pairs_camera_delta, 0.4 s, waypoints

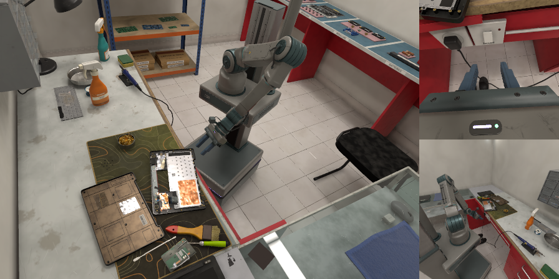R -40 44 1232, -71 67 22, -45 -67 60, 43. Base. Camera 1615, 12 -70 -71

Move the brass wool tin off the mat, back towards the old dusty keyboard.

position x=-13 y=-47 z=-44 rotation rx=+1.2 ry=+3.0 rz=-0.9 grip=+14 | base forward=+0 left=+0 turn_left=+0.0
